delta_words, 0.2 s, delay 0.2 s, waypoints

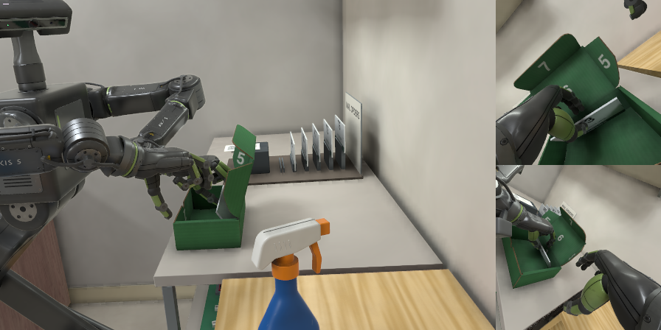R -136 292 780, 29 92 25, 72 -39 57, 76, tips 15 1 124, 24 92 125, 7 92 126, -10 40 66, -21 39 60. L -80 373 983, 53 85 -2, -85 53 4, 24, tips 15 -27 125, 24 -66 125, 6 -66 126, -10 -41 62, -22 -40 55. Base. Camera 1272, -2 29 96, 100 7 0

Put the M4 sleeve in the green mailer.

R away 1 tipaway 0 open 1t500500500i500500500m500500500r500500500l500500498 L left 6 up 2 tipaway 0 open 1t500501500i500500500m501500500r500500503l500500503 B500500500
